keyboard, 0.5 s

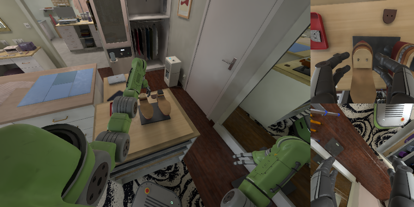R 527 657 142, 0 100 0, -94 0 34, 126, tips 18 -74 147, 18 74 147, -18 74 147, -18 -74 147. L -101 562 615, 0 100 0, 97 0 23, 61, tips 19 38 146, 18 -38 147, -18 -38 146, -18 38 146. Base. Head 20 47. Camera 756, 0 73 68, 100 0 0

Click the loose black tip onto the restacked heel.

L> a45 r19 s39 x15 thumb 0 -10 -1 index 0 14 -1 middle 0 14 -1 ring 0 -13 -1
